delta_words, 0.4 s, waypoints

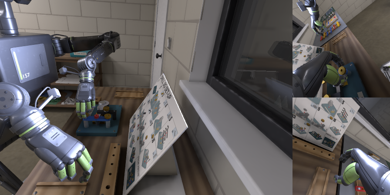R -169 355 286, -1 100 0, 98 1 -21, 50, tips 15 14 124, 24 79 125, 6 79 125, -10 41 66, -21 39 59. L -258 386 619, -1 100 0, -16 0 99, 31, tips 15 -24 124, 24 -70 125, 7 -70 125, -10 -39 66, -21 -40 59. Base. Camera 478, 2 43 90, 100 -6 0

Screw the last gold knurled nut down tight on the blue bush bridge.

R down 1t500500500i500500500m500500500r500500499l501500499 L right 2 near 1 ccw 41 close 1t500500500i500501500m500501500r500499500l500501501 B500500500
